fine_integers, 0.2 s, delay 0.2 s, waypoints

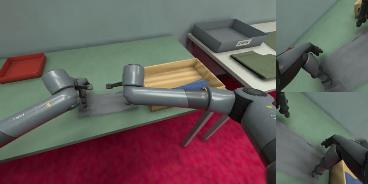R 556 47 52, -1 0 -100, 99 14 -1, 96, tips 17 -10 123, 29 101 125, 6 104 125, -18 103 121. L 530 254 53, -1 -1 -100, -99 -14 1, 96, tips 16 10 123, 29 -103 124, 6 -104 125, -18 -103 121. Base. Head 0 49. Camera 128 0 537, 66 0 -75, 0 -100 0
55570,4662,5183,-20609,-23657,99,9600,1671,-998,12281,2858,10137,12505,560,10381,12483,-1764,10323,12131,52995,25374,5251,23619,-20555,1,9600,1644,998,12278,2878,-10336,12442,560,-10362,12489,-1763,-10299,12068,0,0,0,18,8493

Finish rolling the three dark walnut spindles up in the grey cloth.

55384,4568,4467,-20628,-23656,109,9560,1689,-946,12304,2853,10330,12504,560,10213,12421,-1749,10344,12126,52918,25279,4533,23660,-20542,80,9580,1657,996,12287,2865,-10338,12457,560,-10381,12487,-1806,-10277,12055,-3,1,8,29,8482
